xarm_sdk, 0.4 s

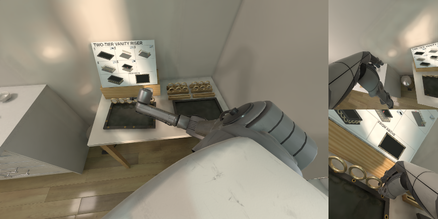R 675 -322 951, 14 -9 -99, 76 -63 16, 2, tips 17 41 134, 25 60 135, 6 59 135, -11 55 132. L 667 133 1705, 0 0 -100, -100 0 0, 104, tips 9 10 133, 25 -112 135, 6 -113 135, -11 -113 131. Base. Head -38 52. Camera 116 -46 1622, 48 -37 -79, -61 -79 0
right.set_servo_cartesian([675.2, -321.8, 950.7, 170.7, -0.9, 50.5])
right.set_gripper_position(14)
right.move_thumb(17.0, 41.2, 134.4)
right.move_index(25.1, 59.8, 134.8)
right.move_middle(5.8, 58.6, 134.9)
right.move_ring(-11.1, 54.9, 131.6)
left.set_servo_cartesian([666.8, 132.5, 1705.3, 179.8, 0.1, -89.9])
left.set_gripper_position(850)
left.move_thumb(8.8, 10.0, 133.1)
left.move_index(24.9, -112.5, 134.8)
left.move_middle(6.5, -112.6, 135.3)
left.move_ring(-11.3, -113.3, 131.3)
base.move(0.0, 0.0, 0.0)
head.move(-37.6, 52.4)

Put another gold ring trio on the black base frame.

right.set_servo_cartesian([675.8, -321.9, 945.5, 170.7, -0.9, 50.5])
right.set_gripper_position(0)
right.move_thumb(14.0, 52.3, 130.3)
right.move_index(23.9, 53.6, 132.5)
right.move_middle(5.8, 54.5, 133.1)
right.move_ring(-11.1, 55.3, 131.7)
left.set_servo_cartesian([666.8, 132.4, 1705.3, 179.9, 0.1, -89.9])
